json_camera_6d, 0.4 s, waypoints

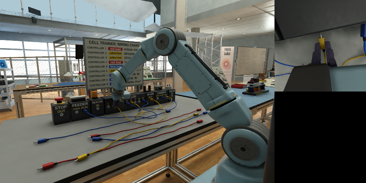R -131 82 913, -24 82 51, 83 -10 55, 12. Base. Camera 293, -1 -99 -17
{"arm": {"position": [-0.131, 0.082, 0.913], "rotation": [-0.509, -0.558, 0.656, 0.826, -0.103, 0.554], "gripper": 0.012}, "base": [0.000, 0.000, 0.000]}

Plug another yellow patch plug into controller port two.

{"arm": {"position": [-0.138, 0.080, 0.921], "rotation": [-0.515, -0.557, 0.651, 0.821, -0.104, 0.561], "gripper": 0.000}, "base": [0.000, 0.000, 0.000]}
